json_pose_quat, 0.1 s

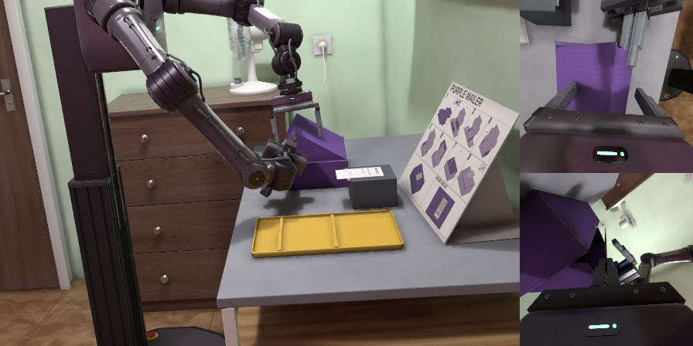R 461 -81 123, 7 99 9, -87 2 49, 2. L 493 -21 130, 10 -21 -97, -99 1 -10, 109. Base. Camera 524 -1803 567, -8 95 -29, 99 6 -9
{"right": {"position": [0.461, -0.081, 0.123], "rotation": [0.392, -0.319, 0.596, 0.624], "gripper": 0.002}, "left": {"position": [0.493, -0.021, 0.130], "rotation": [0.038, 0.694, -0.711, 0.109], "gripper": 0.109}, "base": [0.000, 0.000, 0.000]}

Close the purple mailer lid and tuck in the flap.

{"right": {"position": [0.462, -0.081, 0.122], "rotation": [0.410, -0.338, 0.582, 0.615], "gripper": 0.000}, "left": {"position": [0.499, -0.021, 0.124], "rotation": [0.061, 0.697, -0.709, 0.087], "gripper": 0.105}}
